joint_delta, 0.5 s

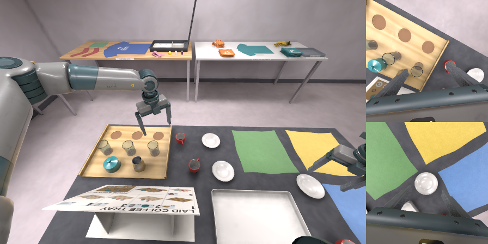R joints 77 103 -96 118 -97 72 -120, 335 -619 113, 0 0 -100, -70 -71 0, 100. L joints 97 27 -107 99 -86 76 -79, 615 97 167, -1 0 -100, 50 -86 -1, 128. Torso joints 804. Base. Camera 145 -16 681, 69 -3 -72, -5 -100 -1

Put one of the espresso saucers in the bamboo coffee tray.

R500500500501500500501500 L474315521363509506476500
